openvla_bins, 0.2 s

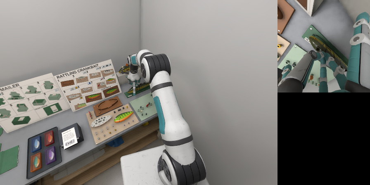R -37 -63 1024, 0 65 76, 94 -25 22, 0, tips 0 -6 146, 110 -36 132, 5 5 150, -7 6 147, -107 -35 133. Base. Camera 813, 0 -65 -76

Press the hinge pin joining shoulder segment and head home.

129 122 121 128 130 130 1 128 128 128 128 128 128 128 128 128 128 128 128 128 128 128 128 128 128
